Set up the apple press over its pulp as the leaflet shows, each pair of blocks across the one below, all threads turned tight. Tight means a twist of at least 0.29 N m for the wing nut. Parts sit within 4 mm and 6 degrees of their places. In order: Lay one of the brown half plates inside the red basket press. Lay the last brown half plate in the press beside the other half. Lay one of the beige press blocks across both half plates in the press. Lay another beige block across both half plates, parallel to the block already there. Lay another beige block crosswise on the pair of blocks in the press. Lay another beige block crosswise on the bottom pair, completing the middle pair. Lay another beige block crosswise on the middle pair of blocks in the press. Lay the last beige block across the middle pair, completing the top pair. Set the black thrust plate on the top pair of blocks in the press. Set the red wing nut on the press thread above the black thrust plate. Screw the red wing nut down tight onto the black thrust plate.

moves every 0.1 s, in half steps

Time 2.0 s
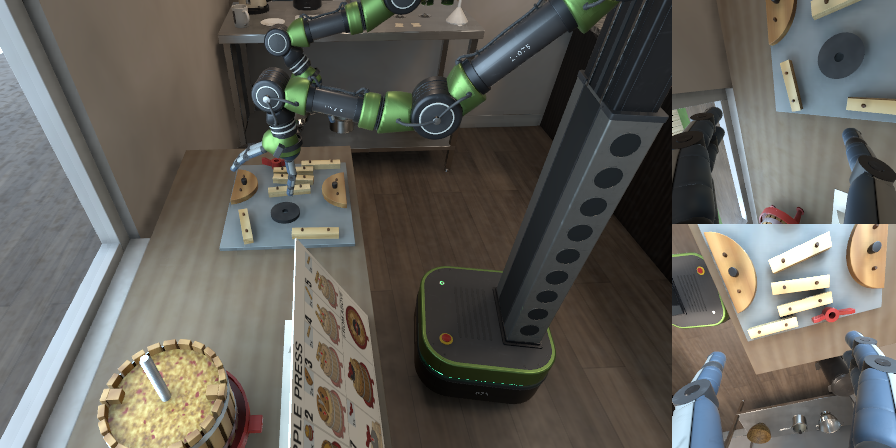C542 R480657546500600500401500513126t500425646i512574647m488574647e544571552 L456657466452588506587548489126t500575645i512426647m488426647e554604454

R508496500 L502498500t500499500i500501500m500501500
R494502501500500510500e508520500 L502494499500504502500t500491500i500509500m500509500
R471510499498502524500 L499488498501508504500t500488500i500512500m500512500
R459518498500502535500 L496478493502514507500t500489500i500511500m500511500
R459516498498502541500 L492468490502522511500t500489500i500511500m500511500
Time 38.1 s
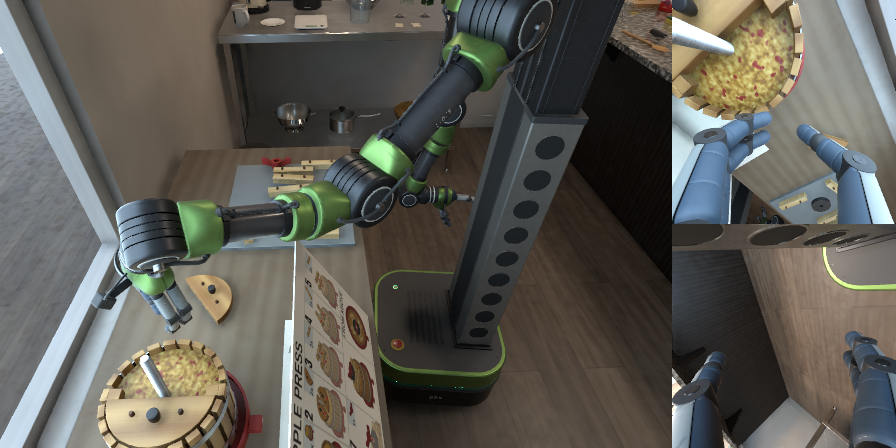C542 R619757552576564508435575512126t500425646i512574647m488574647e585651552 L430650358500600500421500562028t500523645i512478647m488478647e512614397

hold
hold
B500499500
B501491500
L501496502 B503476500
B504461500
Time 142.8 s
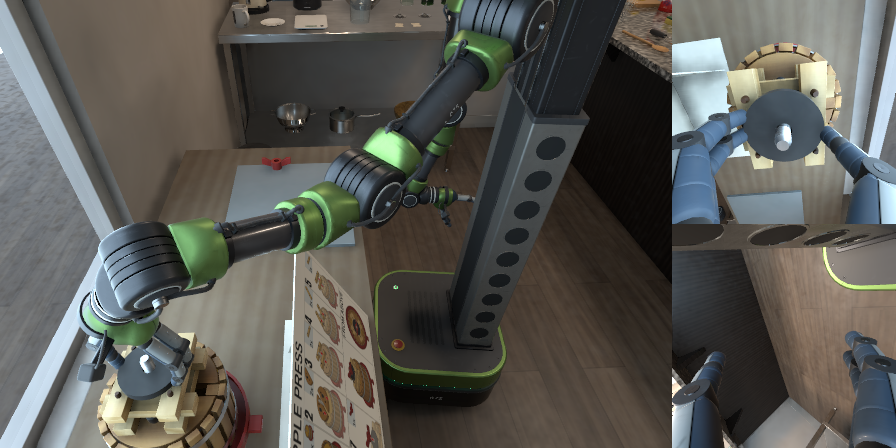C542 R620757551576564508435575512126t500425646i512574647m488574647e585651551 L434642330501600500401501516077t500548645i512453646m488454647e513603385

hold
hold
L504502501
L504506501
hold
L502494501
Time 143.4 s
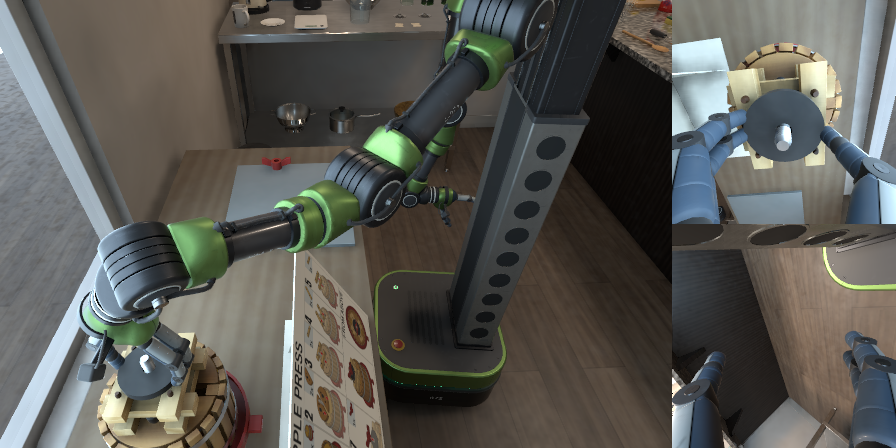C542 R620757551576564508435575512126t500425646i512574647m488574647e585651551 L434642330501600500401501516077t500548645i512453646m488454647e513603385

L504494501
hold
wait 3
Lt500479498i500518499m500518498
Lt500492500i500507500m500507500
Lt500501500i500499500m500499500
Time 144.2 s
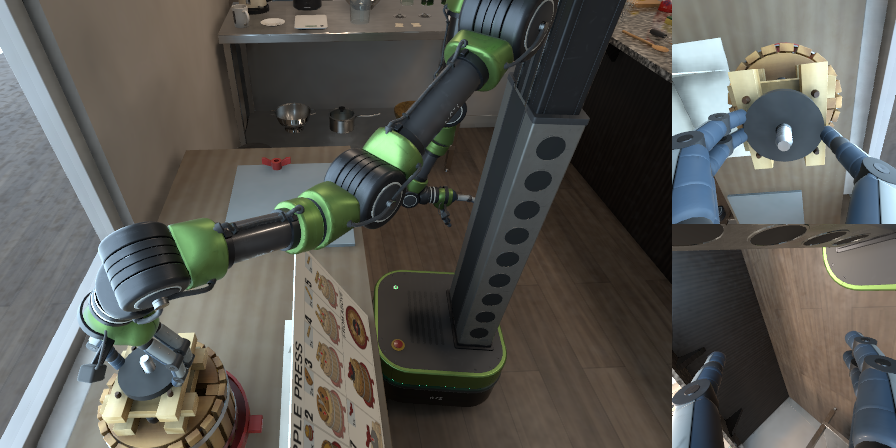C542 R620757551576564508435575512126t500425646i512574647m488574647e586651551 L434642330501600501401501516078t500548645i512453646m488454647e513603385

L503488503t500502500i500498500m500498500
L503468505t500503500i500497500m500497500
L502446513500502500500t500503500i500496500m500496500
L504434541500504500500t500507500i500493500m500493500
L507434573500508500500i500495500
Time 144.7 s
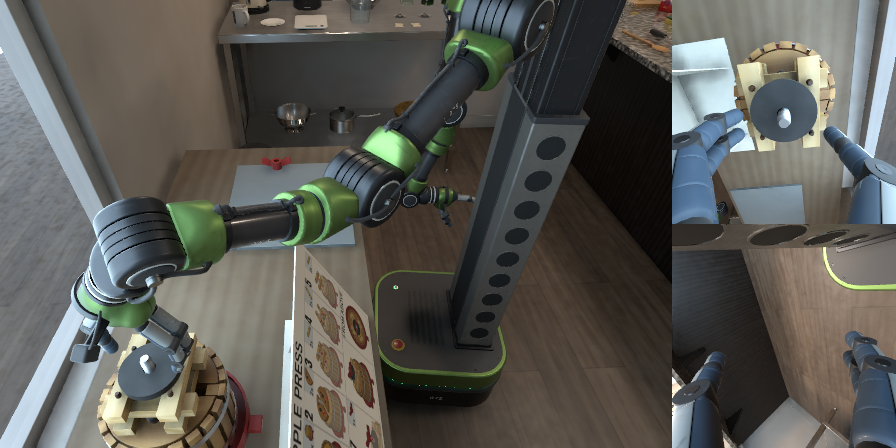C542 R620757551576564508435575512126t500425646i512574647m488574647e585651551 L434634334501600500402500517091t500555645i512446647m488447647e513603385

L510452612500514500500t500504500
L514472640500518500500t500501500
L516496661500524500500
L516514670501528498500
L515528674501530498500
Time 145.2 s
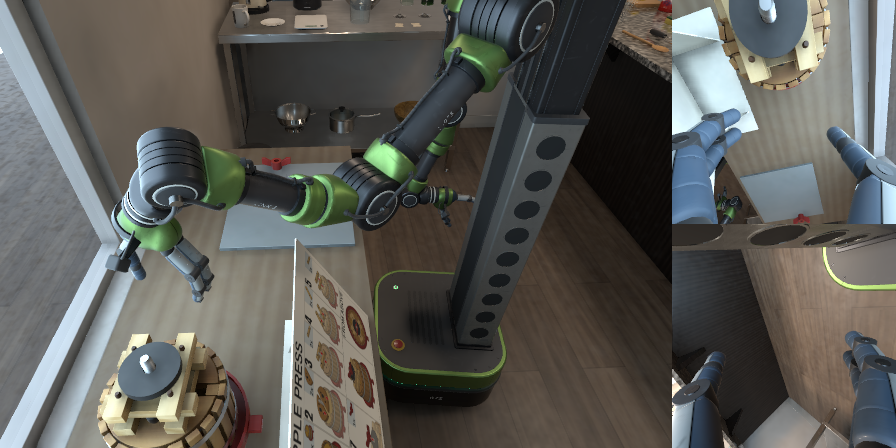C542 R620757551576564508435575512126t500425646i512574647m488574647e586651551 L436631364500600499405500532095t500557645i512445647m488445647e514617399

L515536672501532498500
L515544672502532499500
L518548670502532499500
L518550670502532499500
L517550668500530500500
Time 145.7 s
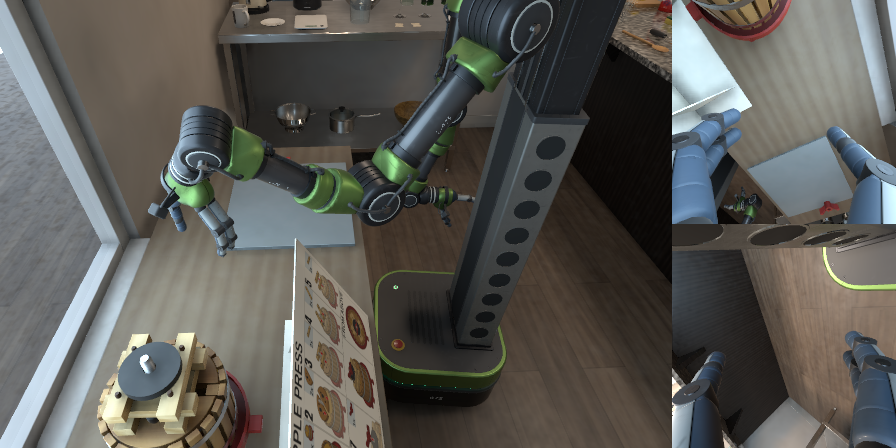C542 R620757551576564508435575512126t500425646i512574647m488574647e586651551 L439639395500600499414501551095t500557645i512445647m488445647e520630416

L515550667500530500500
L515552665500530500500
L517552666502532501500
L517550666502532501500
L517550666502532501500
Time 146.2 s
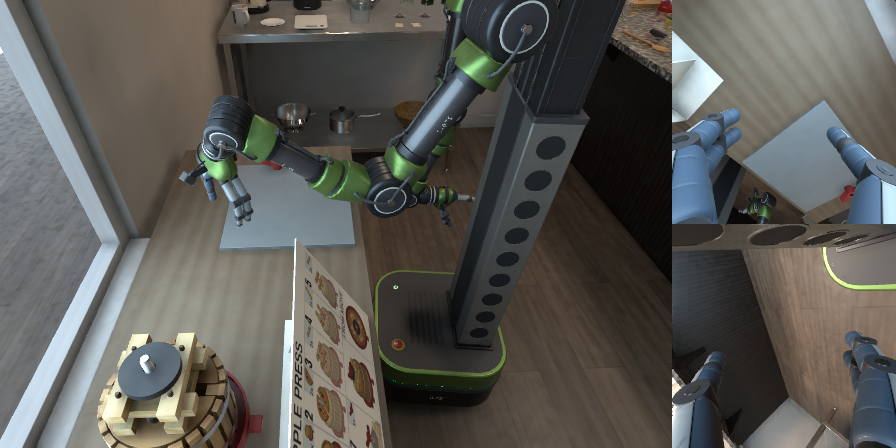C542 R620757552576564508435575512126t500425646i512574647m488574647e586651551 L442651434500600499429501571095t500557645i512445647m488445647e527639432

L515548665502530501500
L517548666502530501500
L517548666502530501500
L517546666500532500500
L517546666500532500500
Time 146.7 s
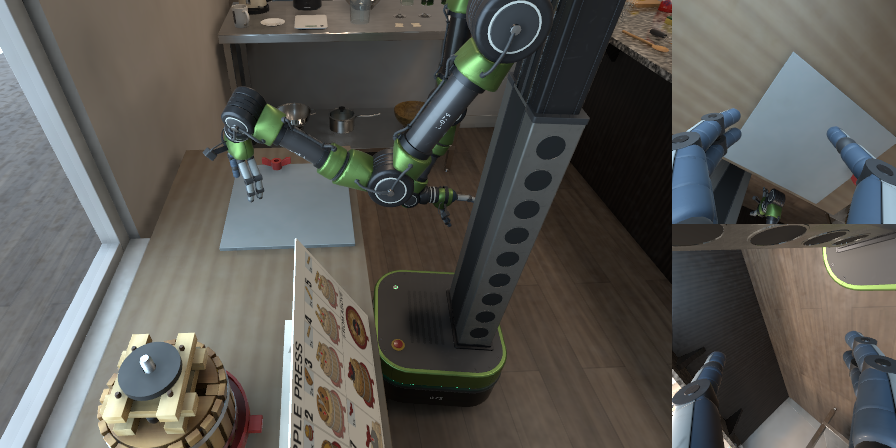C542 R620757552576564508435575512126t500425646i512574647m488574647e585651551 L445662469500600499447501585095t500557645i512445647m488445647e532641444

L517546666502530501500
L517546666502530501500
L517544666502530501500
L517544666502532501500
L517546666502532501500
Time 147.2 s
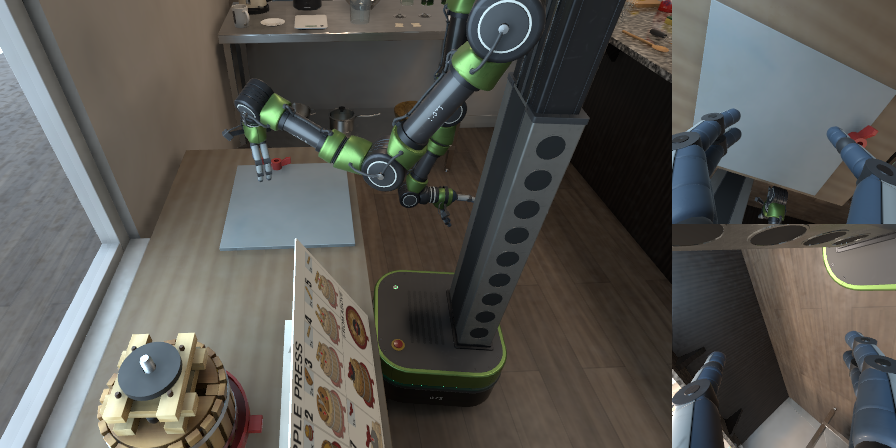C542 R620757552576564508435575512126t500425646i512574647m488574647e585651551 L448672504500600499467501594095t500557645i512445647m488445647e531640456

L515548665502530501500
L516550663502530501500
L516552661502530501500
L517554651502528501500
L514556636504526501500
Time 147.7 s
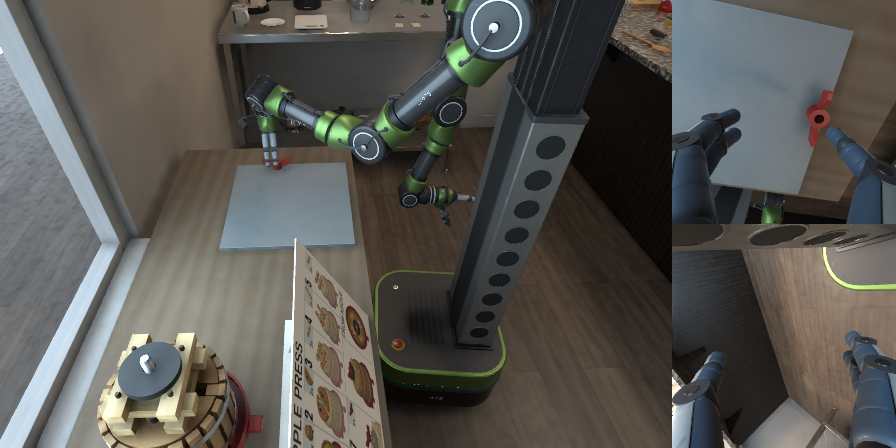C542 R620757552576564508435575512126t500425646i512574647m488574647e585651551 L451683538501600498488502599095t500557645i512445647m488445647e525632472

L511554603504520501500
L507548569504514501500
L504532535501508502500
hold
hold
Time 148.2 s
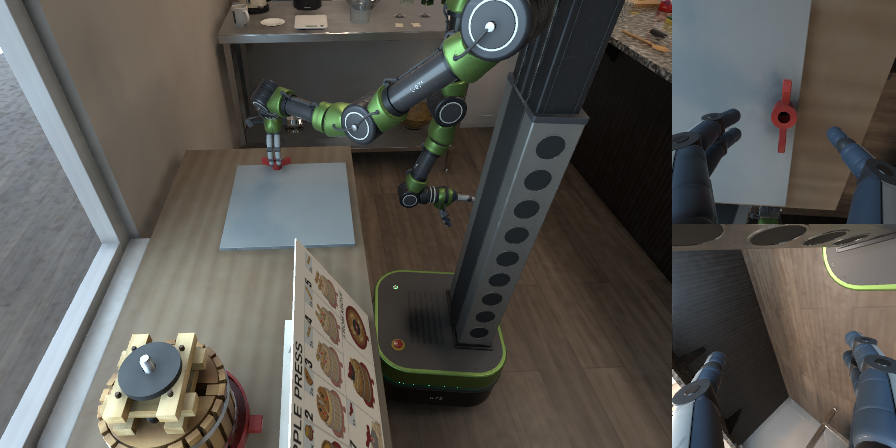C542 R620757552576564508435575512126t500425646i512574647m488574647e586651551 L452691550500600499497501600095t500557645i512445647m488445647e521624481

L501498498502500501500
hold
hold
L499512498t500491500i500509500m500508500
L496524499502498499500t500487500i500512500m500512500
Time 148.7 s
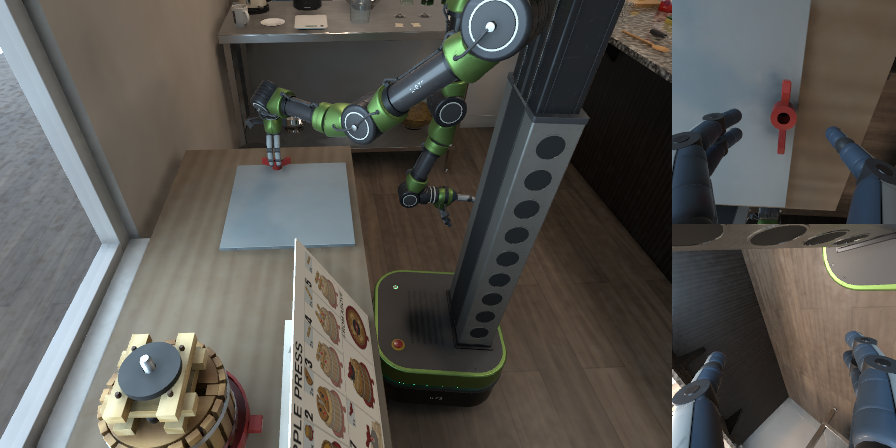C542 R620757552576564508435575512126t500425646i512574647m488574647e586651551 L452692550500600500497500600092t500555645i512446647m488446647e521624481

L494532498t500487500i500512500m500512500
L497534497t500487500i500512500m500512500
L499534498t500488500i500512500m500512500
L501534498t500498500i500502500m500502500
L501522498t500490499i500508499m500508499
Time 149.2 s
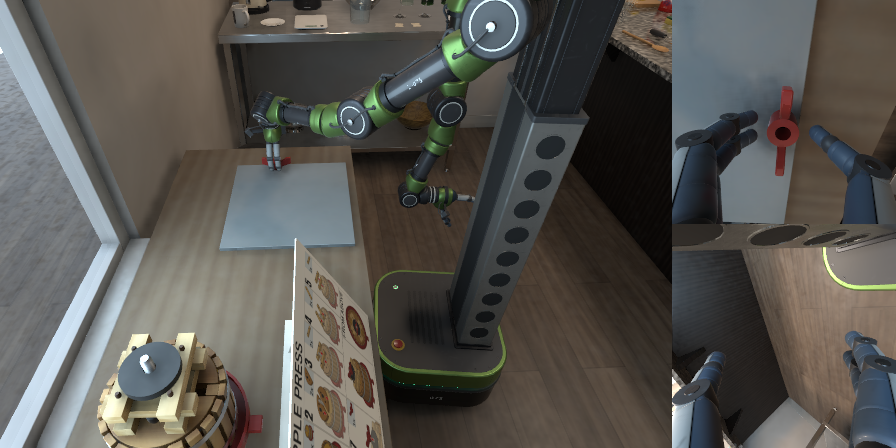C542 R620757552576564508435575512126t500425646i512574647m488574647e586651551 L451700550500600500496500600058t500538645i512463647m488463647e518621482

Lt500499500i500501500m500501500
Lt500490498i500508499m500508499
Lt500500501i500502500m500503500
Lt500494500i500505500m500505500
Lt500502501i500500501m500500501
Lt500502500
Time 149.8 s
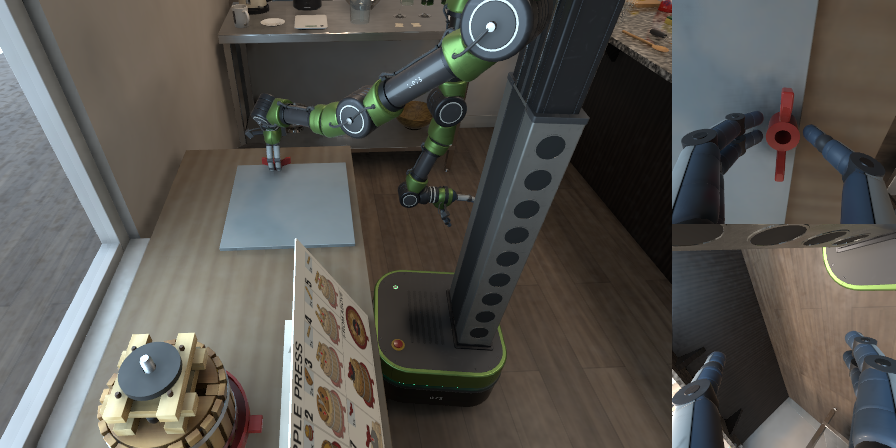C542 R620757552576564508435575512126t500425646i512574647m488574647e586651551 L451701550500600501496499600044t500530645i512469647m488469647e518621482

hold
L502500494i500499500
hold
hold
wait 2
Lt500495501i500505500m500506500
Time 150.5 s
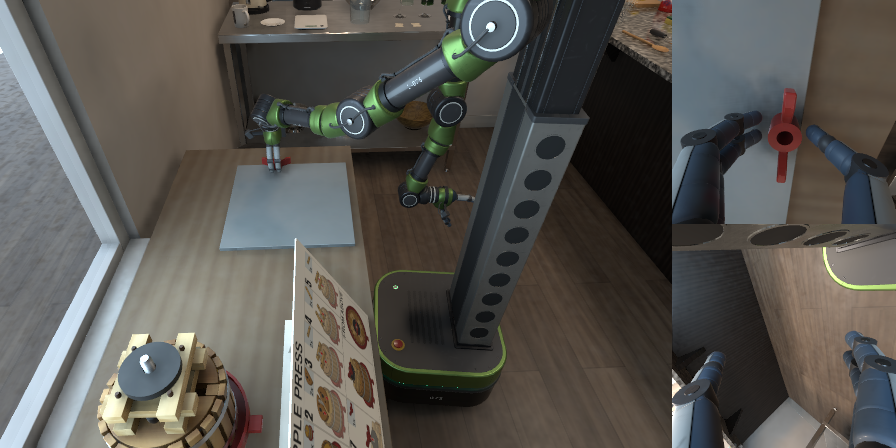C542 R620757552576564508435575512126t500425646i512574647m488574647e586651551 L451701550500600501496499600048t500533645i512468647m488468647e518621482

Lt500495500
Lt500495500i500505500m500506500
Lt500495500i500505500m500506500
Lt500495500i500505500m500506500
Lt500495500i500505500m500506500
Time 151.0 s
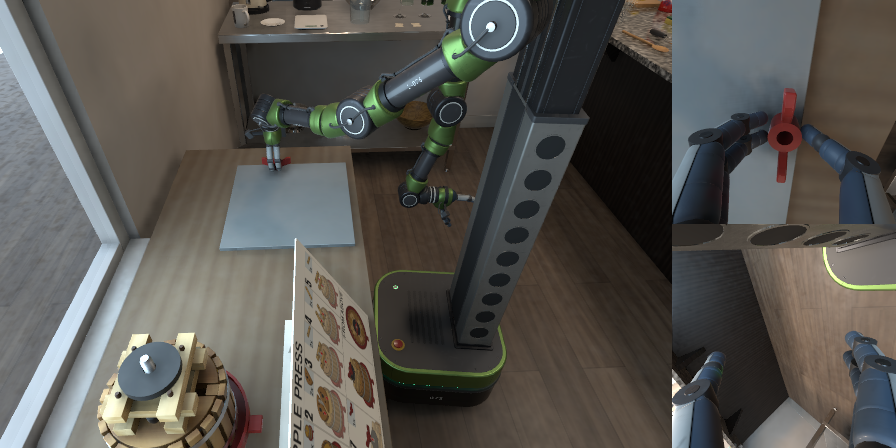C542 R620757552576564508435575512126t500425646i512574647m488574647e586651551 L451701550500600501496499600035t500527646i512474647m488476647e518621482

Lt500499500i500505500m500506500
Lt500501500i500505500m500506500
Li500505500m500501500
Li500505500m500500499
Li500506500
Lt500494498i500504498m500507498
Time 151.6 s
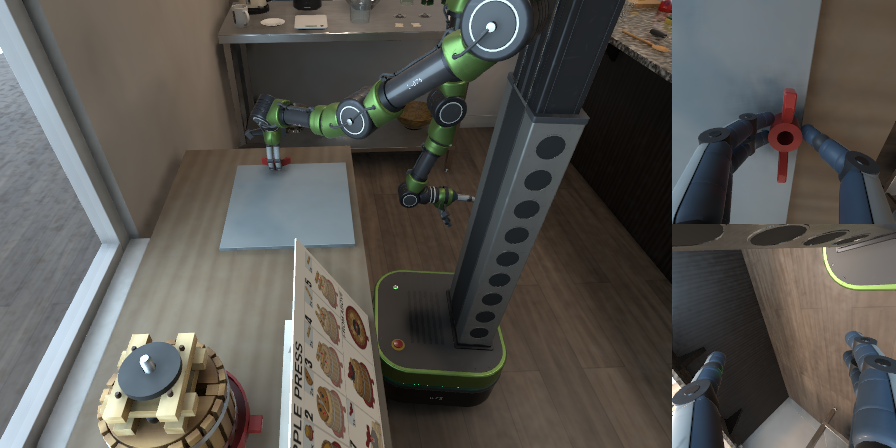C542 R620757552576564508435575512126t500425646i512574647m488574647e586651551 L451701550500600501496499600029t500527646i512482647m488479647e518621482

Lt500486495i500509496m500513496
Lt500479492i500514494m500518494
L501484496t500482493i500512495m500515495
L498464493t500484495i500511496
L495438474499500502500
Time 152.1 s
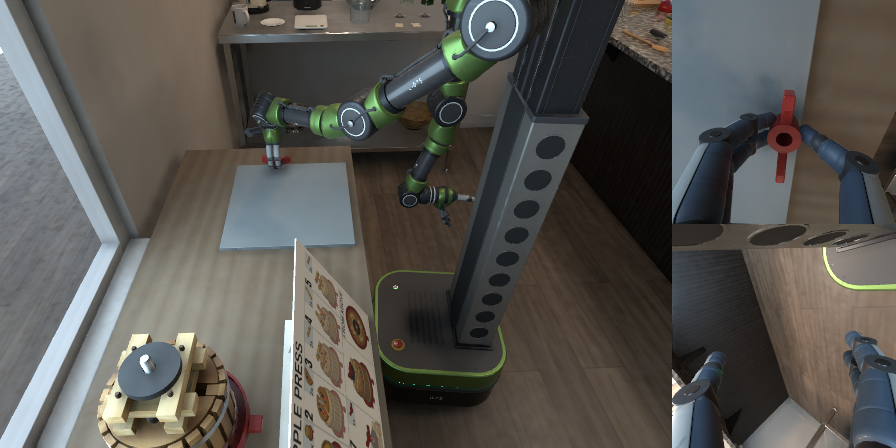C542 R619757552576564508435575512126t500425646i512574647m488574647e586651551 L451699549500600501496500600024t500524644i512483646m488481647e519622481

L494418444
L495410407t500484495i500512496m500516495
L494410375t500481494i500513495m500518494
L492418352t500479492i500515494m500520492
L491426341t500478492i500516494m500521492
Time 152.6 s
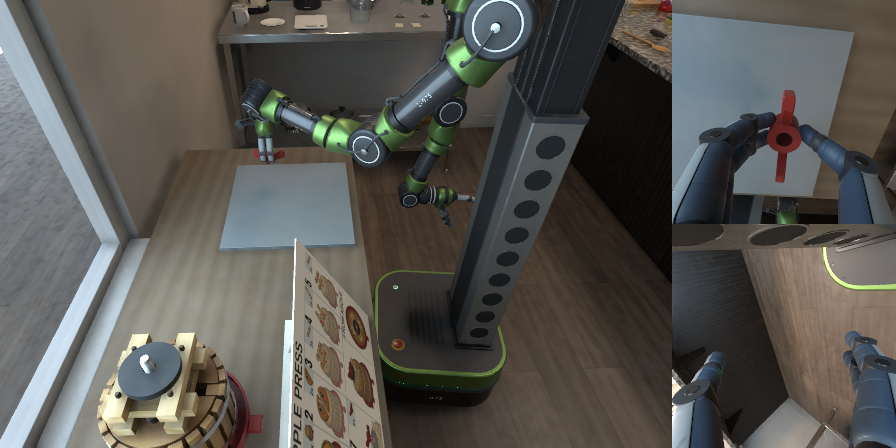C542 R620757552576564508435575512126t500425646i512574647m488574647e586651551 L449681527499600501496499600024t500523644i512483646m488481647e525632469

L492434337
L491438334
L490442332499496498500
L490444332499488498500
L490446332498474499500
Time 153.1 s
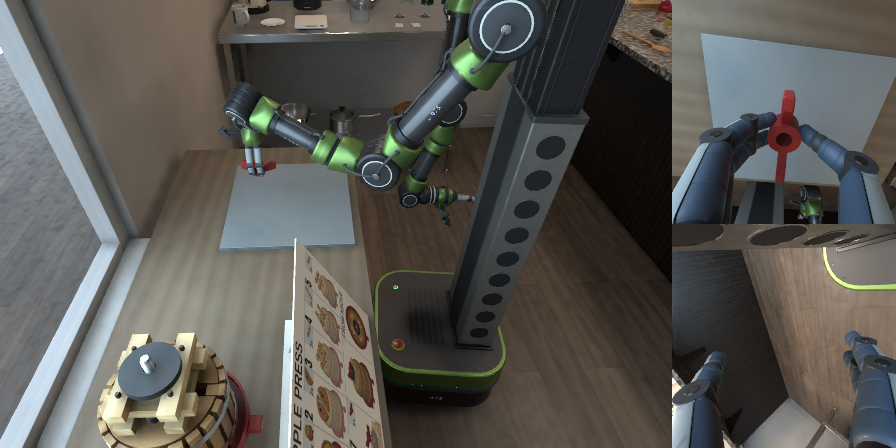C542 R620757552576564508435575512126t500425646i512574647m488574647e586651551 L447669496499600501494499600024t500523644i512484646m488481647e528638454

L488448331498460499500
L488448331498448499500
L488448331499444498500
L490446332497442497500
L489446334496442499500
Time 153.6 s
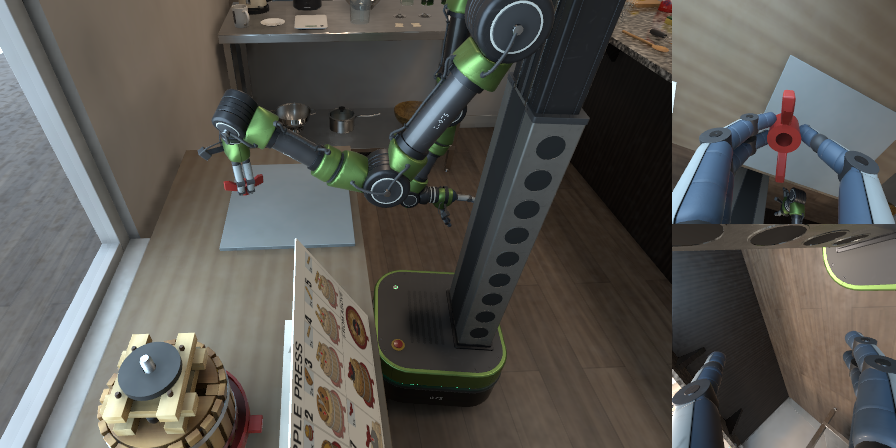C542 R620757552576564508435575512126t500425646i512574647m488574647e586651551 L444659461500600500460500592024t500523644i512484646m488481647e529640442

L489444334498442499500
L489444334498442499500
L489442334498442499500m500522491
L489442334498442499500
L489442336498440499500
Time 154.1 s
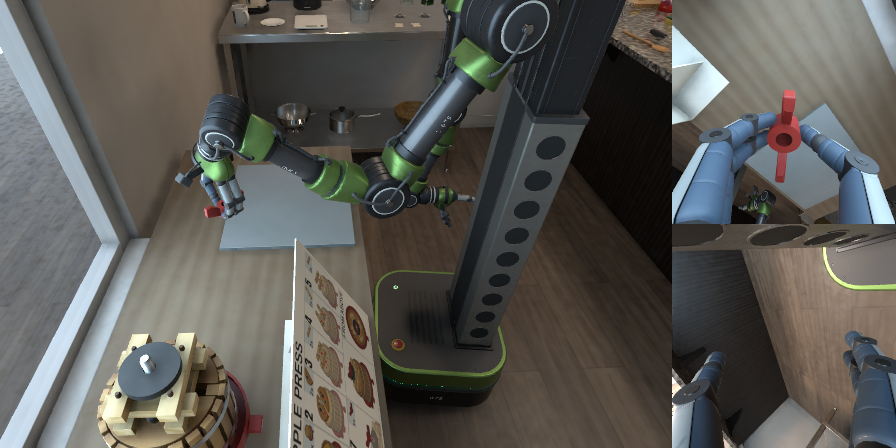C542 R620757552576564508435575512126t500425646i512574647m488574647e586651551 L441646423501600500423501564024t500523644i512484646m488481647e526637430

L491442336498442499500
L491442336498442499500
L491442336498442499500
L491440336498442499500
L491442336498442499500
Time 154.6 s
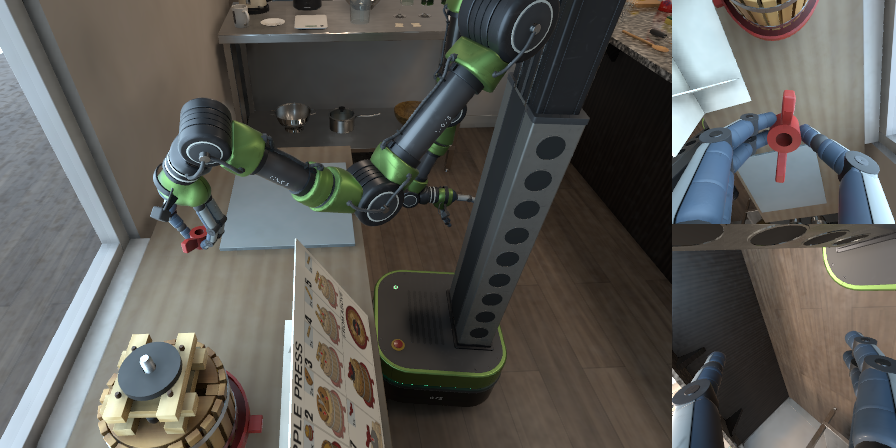C542 R620757551576564508435575512126t500425646i512574647m488574647e585651551 L439635388502600500404502526024t500523644i512484646m488481647e519630416

L491444334498442499500
L491446334498442499500
L491452334498442499500
L491458334498444499500
L491470336498454499500
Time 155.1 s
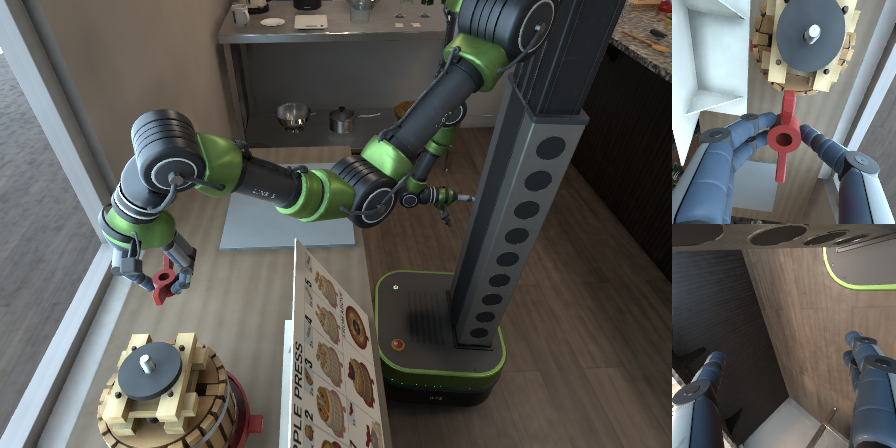C542 R620757551576564508435575512126t500425646i512574647m488574647e585651551 L436626353503600502401503485024t500523644i512484646m488481647e513616399

L490484345498466499500t500480493m500522490
L493504371498476501500
L497524407498484501500
L499530448498490501500
L500520479
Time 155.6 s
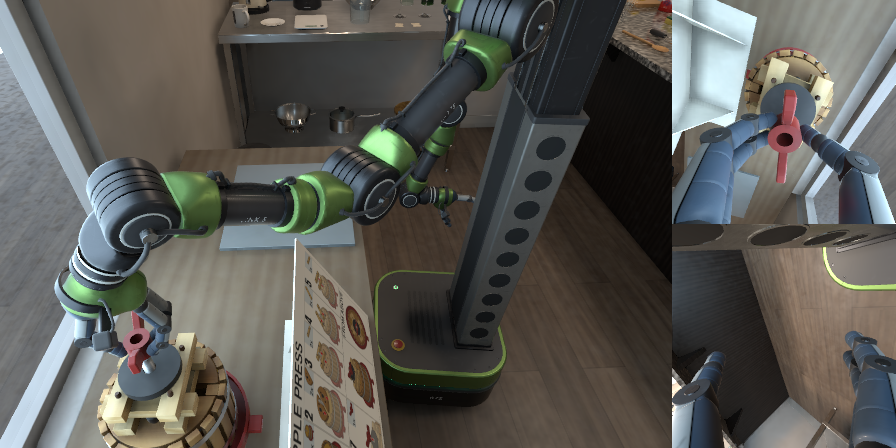C542 R620757551576564508435575512126t500425646i512574647m488574647e585651551 L435629330503600502405504470024t500524645i512484646m488482647e511603387

L501506496498498501500
L501498502
hold
hold
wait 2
L503496505
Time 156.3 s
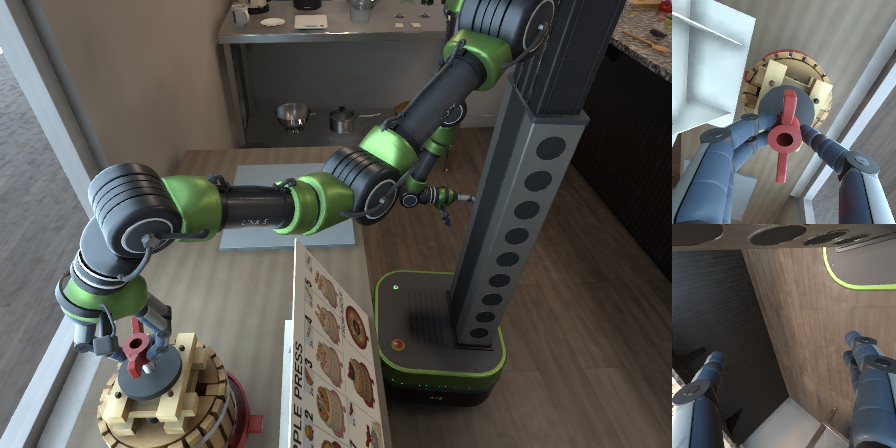C542 R620757551576564508435575512126t500425646i512574647m488574647e586651551 L435629330503600501405503469024t500524645i512484646m488482647e511604387

L502496507
hold
hold
hold
hold
L502498501502500499500
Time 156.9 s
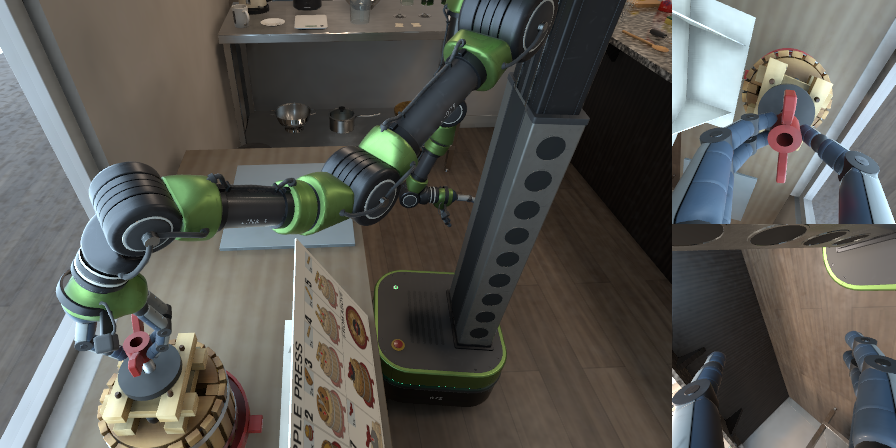C542 R620757551576564508435575512126t500425646i512574647m488574647e586651551 L435629330503600501405503470024t500524645i512484646m488482647e511604388

L502504499507500498500
L502506499507500498500
L502510499
L502508501
L501510502
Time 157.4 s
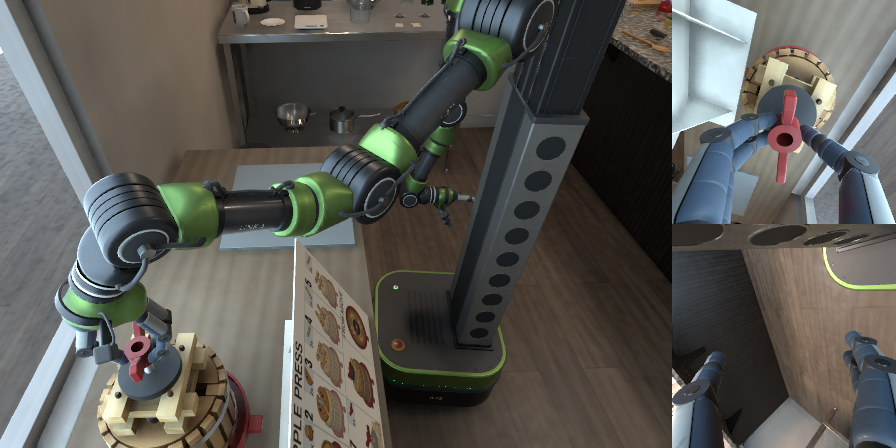C542 R620757551576564508435575512126t500425646i512574647m488574647e585651551 L434632330504600505405505470024t500524645i512484646m488482647e511602386

L501510502
L501510502
L503510503
L503510503
L504506501500510500500
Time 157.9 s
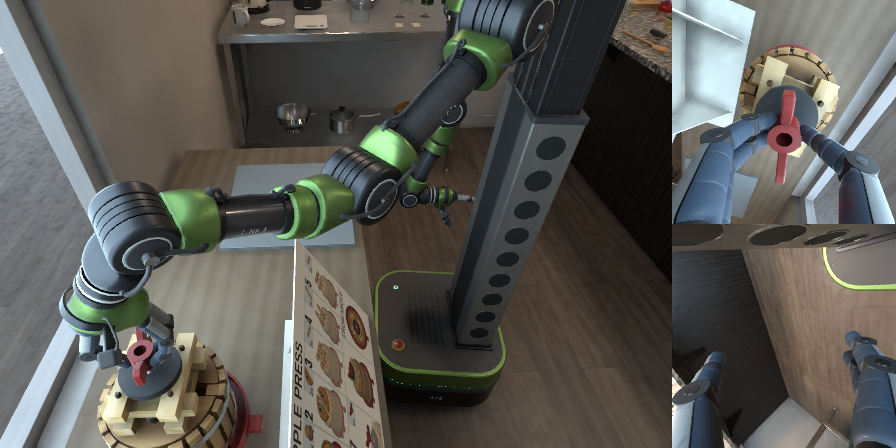C542 R620757551576564508435575512126t500425646i512574647m488574647e585651551 L434634330504600504405505470024t500524645i512484646m488481647e512604387

L501496502500500500500
hold
hold
Li500515494m500523490
hold
hold
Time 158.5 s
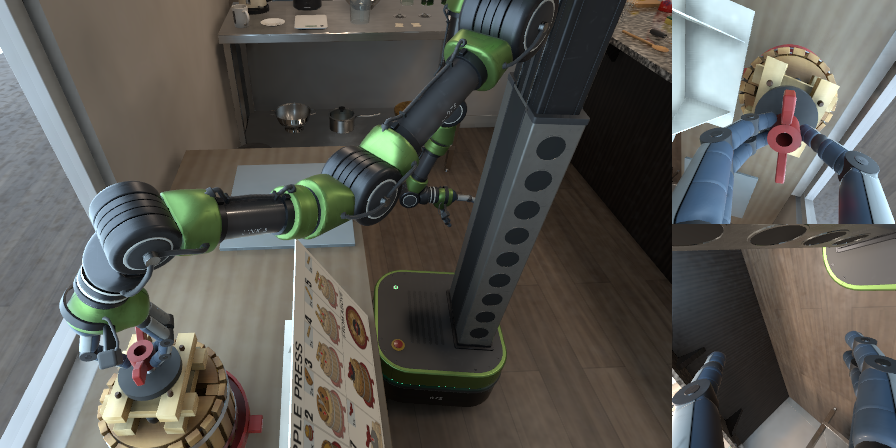C542 R620757551576564508435575512126t500425646i512574647m488574647e585651551 L434634330504600504405505470024t500524645i512484646m488481647e512604387

L502496501500516500500
L502496501500532500500
L502496501500544500500
L502498501500548500500
L501498502500550500500
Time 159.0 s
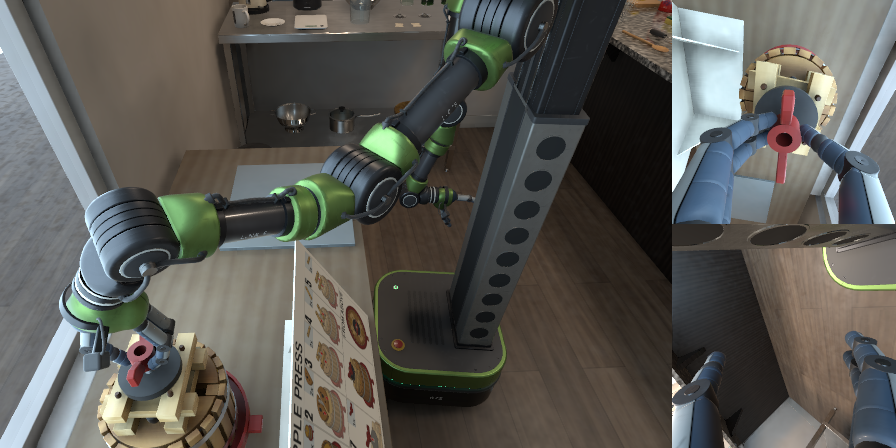C542 R620757551576564508435575512126t500425646i512574647m488574647e585651551 L434634330504600503401505490024t500524645i512484646m488481647e511601385

L501498502500548500500
L501496502500534500500
hold
hold
hold
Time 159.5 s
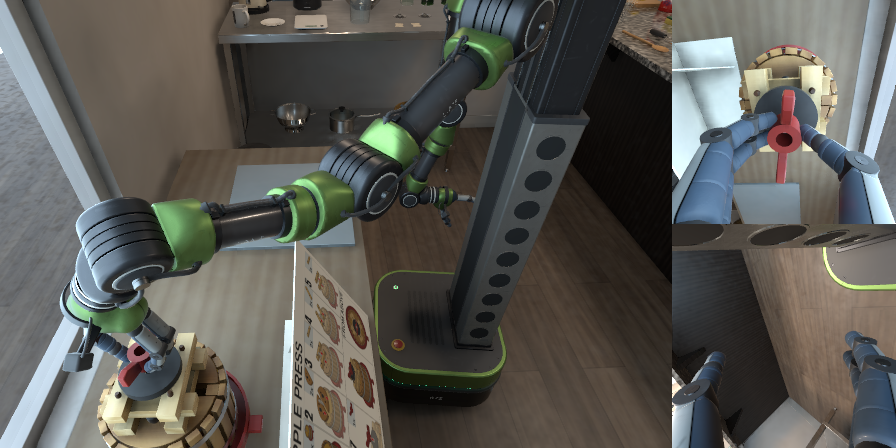C542 R620757551576564508435575512126t500425646i512574647m488574647e585651551 L434634330505600502401505512024t500524645i512484646m488481647e511598383

hold
Lt500490497i500507497m500512495
Lt500499500i500501500m500501500
L501494502t500501500i500499500m500499500
L501492502t500503500i500498500m500498500
L503490503499500502500t500504500i500497500m500497500
L503488503499500504500t500508500i500488499m500490499
L507488504498500506500t500516500i500479499m500481499
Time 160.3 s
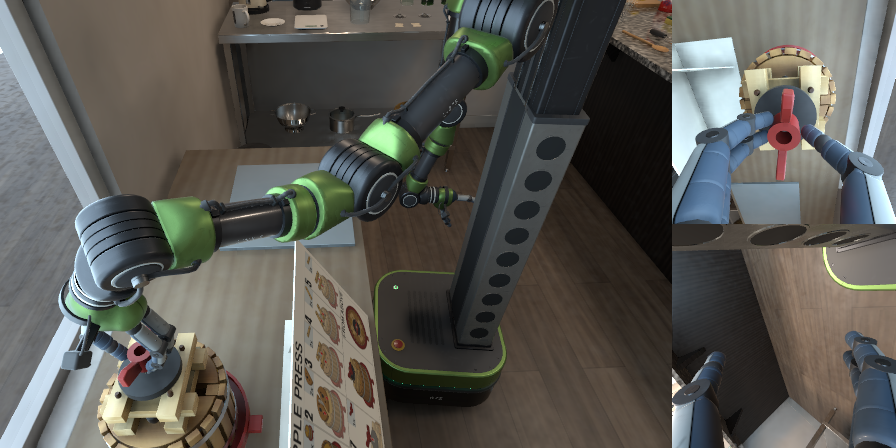C542 R620757551576564508435575512126t500425646i512574647m488574647e585651551 L434633330504600502401504512034t500529645i512479646m488476647e511598383

L509488505498500506500t500523501i500473500m500476500
L513490512496500505500t500523500i500475500m500476500
L519492520496500505500t500514500
L528494533t500505500i500492500
L542496542
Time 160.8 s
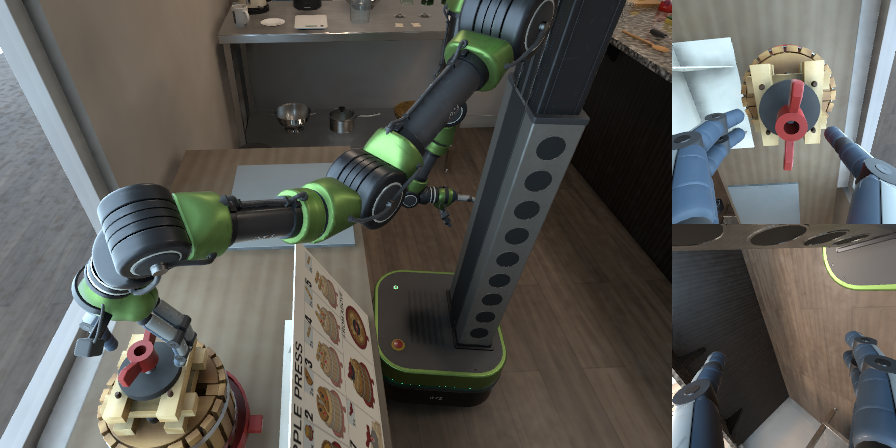C542 R620757551576564508435575512126t500425646i512574647m488574647e585651551 L437631332500600500401500512089t500554645i512448646m488448647e514605386

L567496541
L594498528
L602500493
L593500455
L556500419
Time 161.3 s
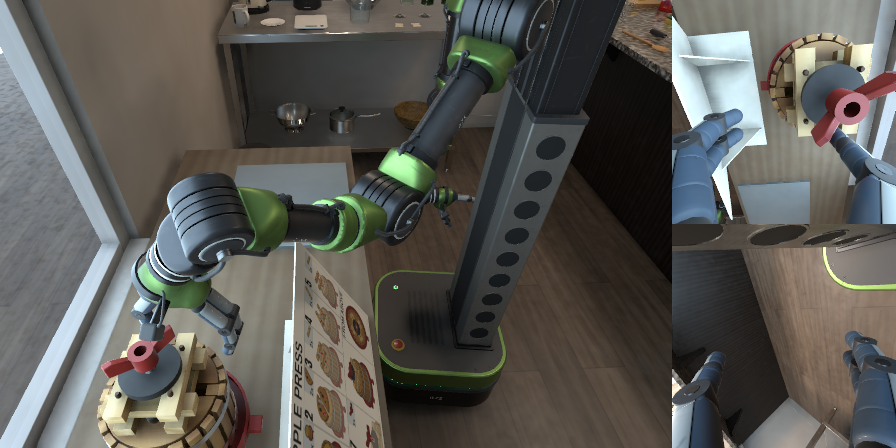C542 R619757551576564508435575512126t500425646i512574647m488574647e586651551 L451631336500600499401500512091t500556645i512447647m488447647e523617388

L512500403
L459500415
L421500443t500498500
L406498495
L412498543
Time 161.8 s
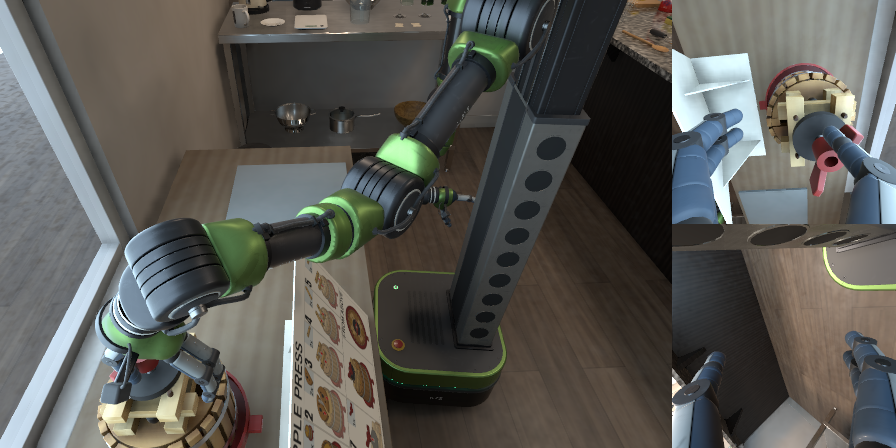C542 R620757551576564508435575512126t500425646i512574647m488574647e585651551 L446632320501600501401500513088t500552646i512447647m488447647e518602379

L446498584t500502500
L488498601
L541500592t500503499
L580500566
L600500515
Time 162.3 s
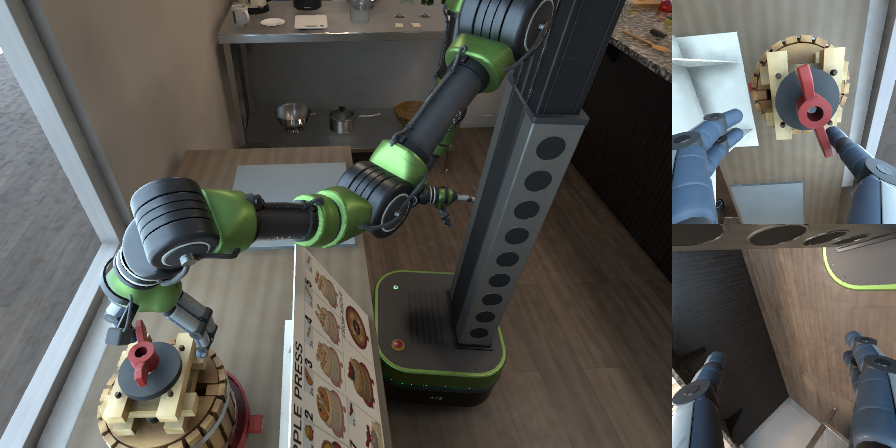C542 R619757551576564508435575512126t500425646i512574647m488574647e586651551 L444632336500600499401500512091t500556645i512447647m488447647e519613388

L597500469
L564500425
L522500404t500497501
L469500409
L430500435t500497501
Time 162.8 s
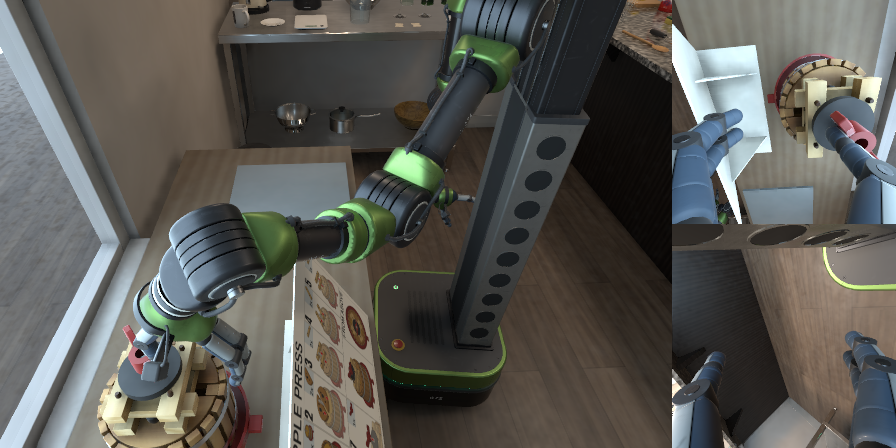C542 R620757551576564508435575512126t500425646i512574647m488574647e585651551 L455633325500600500401500513091t500555645i512447647m488447647e523611382

L407498485500500500500
L407498533
L438498575t500501500
L477498598t500502500
L530500595t500503500
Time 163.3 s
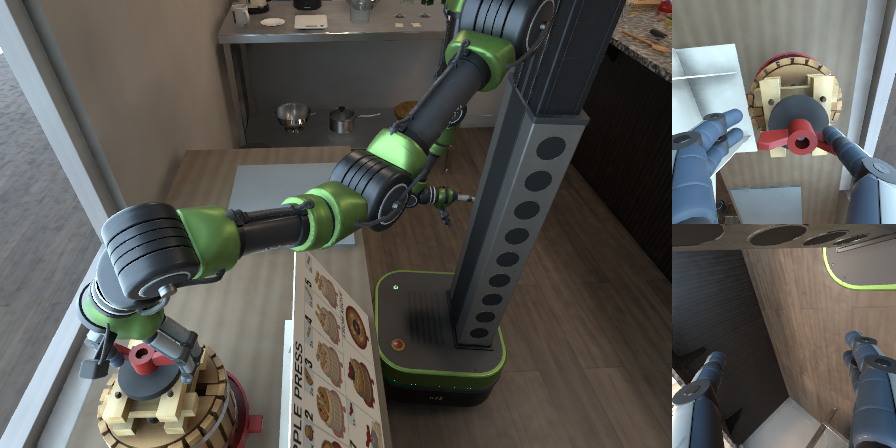C542 R619757551576564508435575512126t500425646i512574647m488574647e585651551 L439633329500600500401500512088t500552646i512447647m488447647e515604384

L571498576
L598500527
L600500480
L574500433t500499500
L534500408t500498500
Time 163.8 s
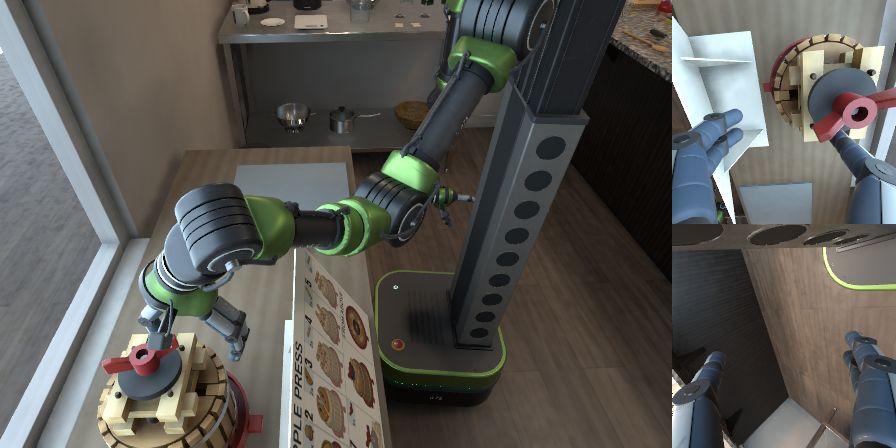C542 R620757552576564508435575512126t500425646i512574647m488574647e586651551 L453633335500600500401500513092t500557646i512447647m488447647e524617387

L480500406t500497500
L438500427
L410498473t500498500
L404498519
L428498566
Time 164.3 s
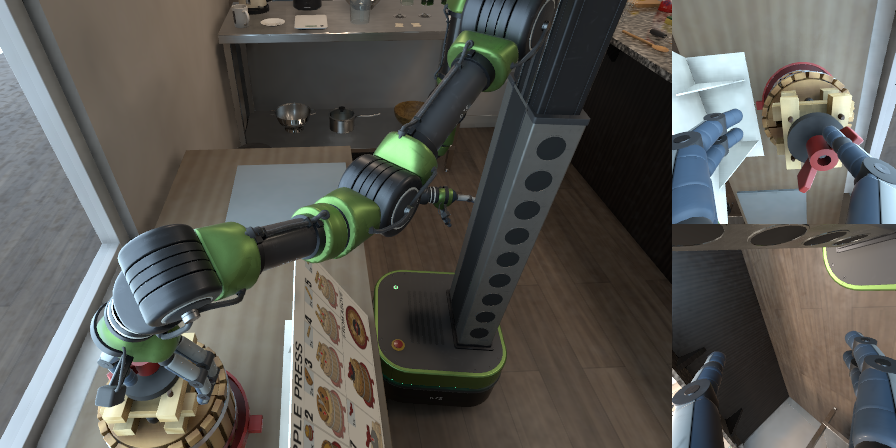C542 R620757551576564508435575512126t500425646i512574647m488574647e585651551 L444634321501600501401501513087t500552646i512447647m488447647e517601379

L466498594t500502499
L518500599
L563500584t500503499
L595500539t500502500
L603498491
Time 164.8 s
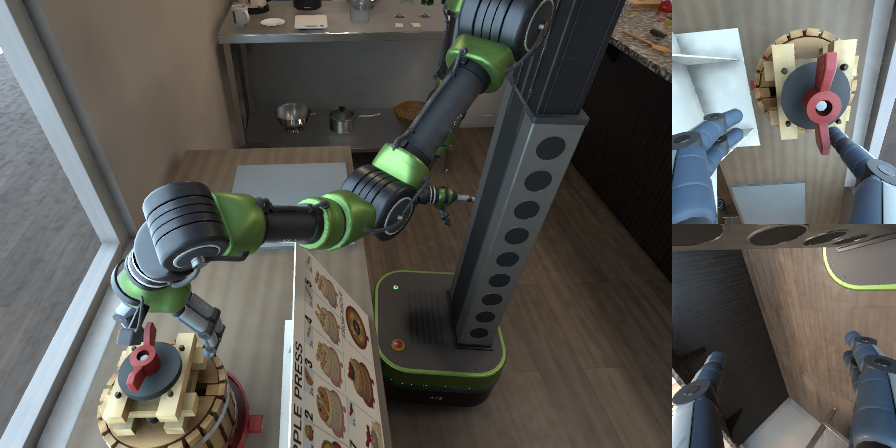C542 R619757551576564508435575512126t500425646i512574647m488574647e586651551 L446634337500600500401500513091t500556645i512447647m488447647e520616389

L580500443
L545500411
L493500404t500497501
L447500417t500496501
L413500462
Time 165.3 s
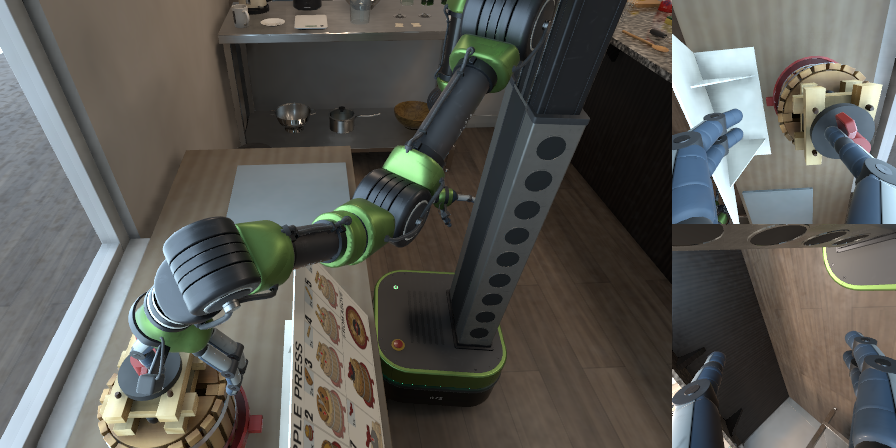C542 R620757551576564508435575512126t500425646i512574647m488574647e585651551 L453635322500600501401500513089t500554646i512447647m488447647e522609381

L402498506
L419498547
L448498570t500502500
L480498573
L501498565
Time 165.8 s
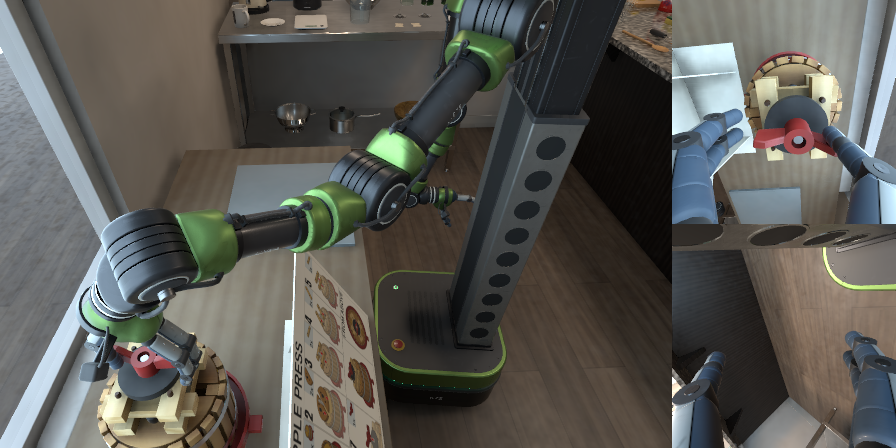C542 R619757551576564508435575512126t500425646i512574647m488574647e585651551 L438635328500600500401500512088t500553646i512447647m488447647e515604384

L511498547t500502500
L514498531
L509498517
Lt500501499
hold
